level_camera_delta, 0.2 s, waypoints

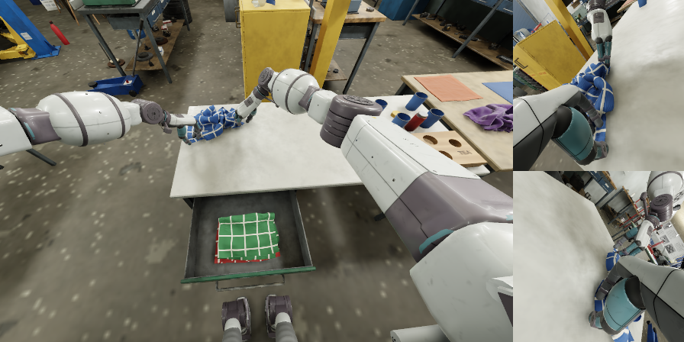R -68 623 731, -18 94 29, -86 0 -51, 13, tips 22 35 153, 23 83 155, 9 54 93. L -318 624 606, -1 100 0, -60 0 -80, 26, tips 21 -33 153, 29 -82 154, 6 -77 154. Base. Camera 1445, 0 83 55, 100 0 0

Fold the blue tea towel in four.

R502504502500500500487t500508500i502488500m500500500 L499503500501500500483t500491500i500509500m500511500 B500500500
